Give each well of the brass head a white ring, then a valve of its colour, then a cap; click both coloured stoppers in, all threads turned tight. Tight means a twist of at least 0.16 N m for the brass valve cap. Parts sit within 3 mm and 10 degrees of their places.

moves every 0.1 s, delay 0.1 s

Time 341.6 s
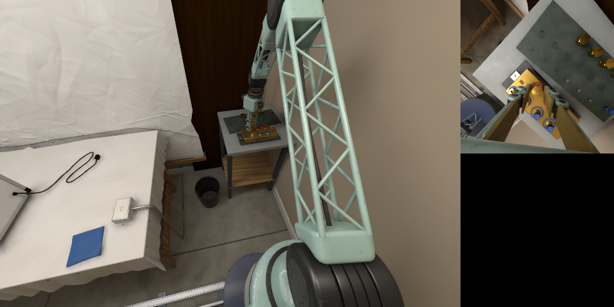C550 R536693474500600500554500584038e540520395

R500500500500460500500
R500500500500460500500
R500500500500459500500
R500500500500459500500
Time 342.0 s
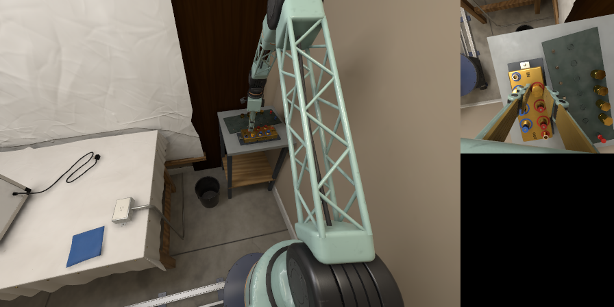C550 R536693474500600500495500600038e541520395

R500500500500460500500
R500500500500460500500
R500500500500460500500
R500500500500460500500
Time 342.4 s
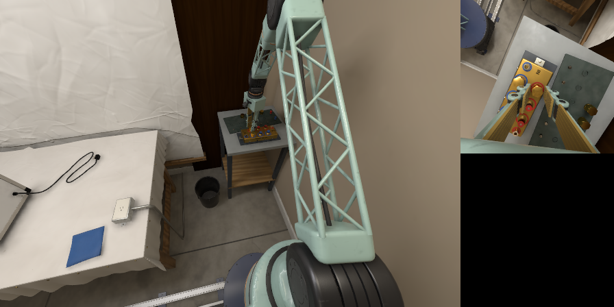C550 R536693474500600500439500579038e541520395

R500500500500460500500
R500500500500460500500
R500500500500460500500
R500500500500460500500
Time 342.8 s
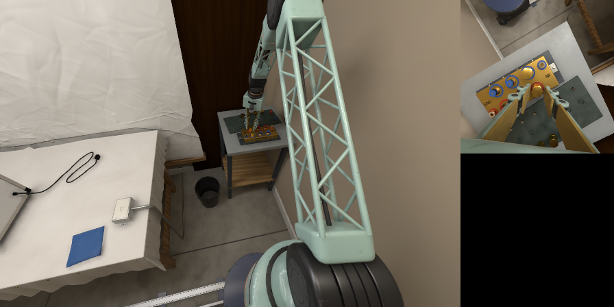C550 R536693474500600500404500530038e541520395

R500501500500460500500
R500500500500460500500
R500500500500460500500
R500500500501459500500
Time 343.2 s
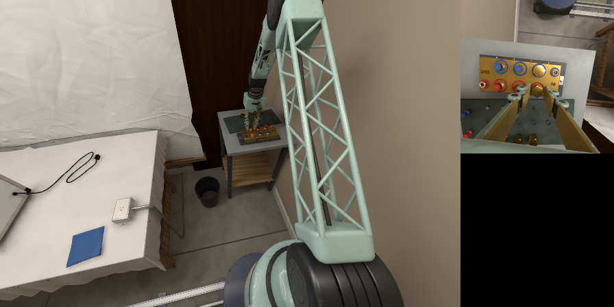C550 R536693474500600500405500470038e541521395

R500500500501460500500
R500500500500460500500
R500500500500460500500
R500500500500460500500
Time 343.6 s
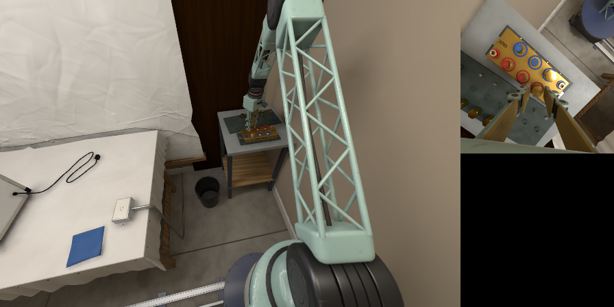C550 R536693474500600500440500420038e541520395

R500500500500460499500
R500500500500460499500
R500500500500460500500
R501499500500460500500
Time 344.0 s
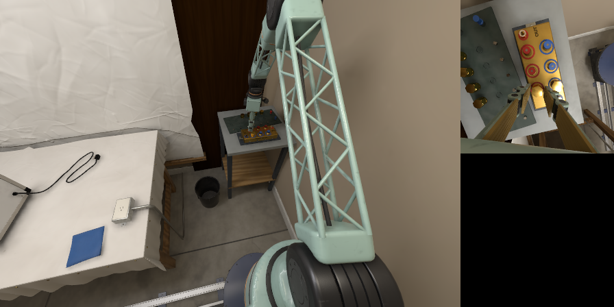C550 R536693474500600500497500400038e540520395

R500500500500460500500
R499501500500460500500
R500500500500460500500
R500500500500464500484
